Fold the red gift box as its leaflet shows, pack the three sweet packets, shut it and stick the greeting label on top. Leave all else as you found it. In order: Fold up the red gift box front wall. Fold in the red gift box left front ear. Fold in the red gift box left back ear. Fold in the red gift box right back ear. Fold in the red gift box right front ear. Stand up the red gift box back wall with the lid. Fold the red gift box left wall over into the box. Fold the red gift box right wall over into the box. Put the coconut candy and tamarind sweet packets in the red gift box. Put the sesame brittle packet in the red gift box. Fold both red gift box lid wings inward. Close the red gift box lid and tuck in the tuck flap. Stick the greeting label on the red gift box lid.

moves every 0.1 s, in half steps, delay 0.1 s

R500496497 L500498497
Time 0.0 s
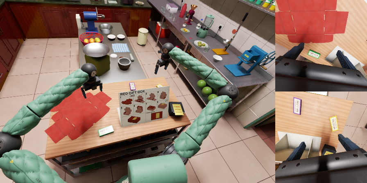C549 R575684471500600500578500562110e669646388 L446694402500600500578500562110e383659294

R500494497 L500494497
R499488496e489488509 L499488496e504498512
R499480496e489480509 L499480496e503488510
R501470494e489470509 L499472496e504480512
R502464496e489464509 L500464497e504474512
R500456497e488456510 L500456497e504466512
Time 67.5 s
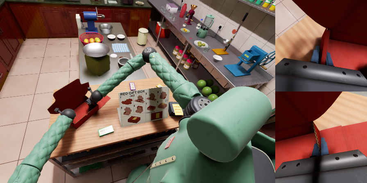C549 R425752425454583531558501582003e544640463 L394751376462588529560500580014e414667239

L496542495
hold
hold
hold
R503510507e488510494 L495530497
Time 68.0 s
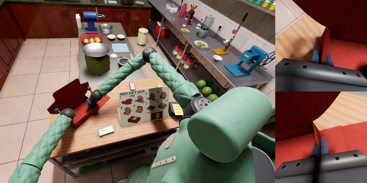C549 R425751425454583531557501582003e544640463 L394752376464589528560499580014e414667240

R508520504 L495522497506500511505
R510518502 L496510498e503510500
L497502500506500511507
R507518505 L500498500504502505500
L506498501496502495504
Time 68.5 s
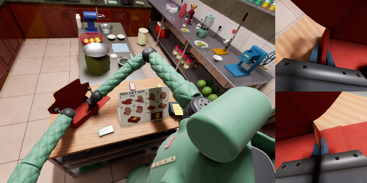C549 R425752425454583532558501582003e544640463 L394751376463589528560500580021e414666240

L512502498487500484500
L516504497480500475500
L516504497481500477500
L512500498487500484475e505502532
Le504502520
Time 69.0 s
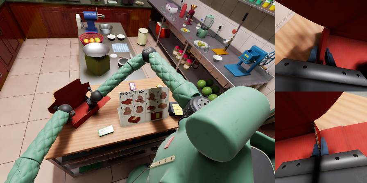C549 R425752425454583532558501581003e544640463 L397753376479596516561500580025e414665245

L503496497499500498500
hold
L506496501
L501496494
L497494490
L494494489
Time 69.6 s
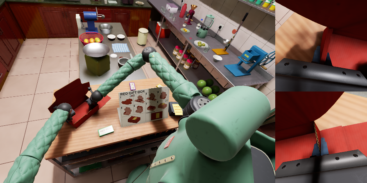C549 R426752425454583532559501581003e544640463 L397753375481597513559501580009e414664246

L494494489
hold
L495496491502504499510
L495496491502504499505
L494494489
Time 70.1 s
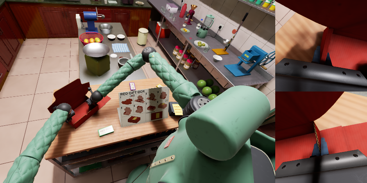C549 R426752425454583532559501581003e544640463 L396752375481597513560501580008e414664246

L496494495505502503500
L493494498510502510500
L490494500518502519500
L487492500524500527500e498506476
L490494500524500527500e500510477
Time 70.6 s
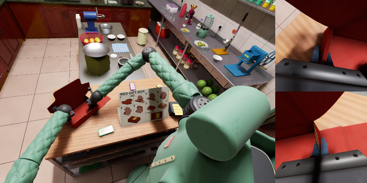C549 R426752425454583532558501581003e544640463 L395752375474595519560501580014e414665243

L492498499519502520500
L496510498510502512500
L496522495
R499506514 L499530496
R493496516 L498534494
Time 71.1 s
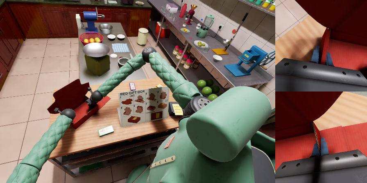C549 R426752425454583531558501582003e544640463 L393751376461587529560501580014e414666239

R491494518 L498540494
L496544495
L496544495
hold
hold
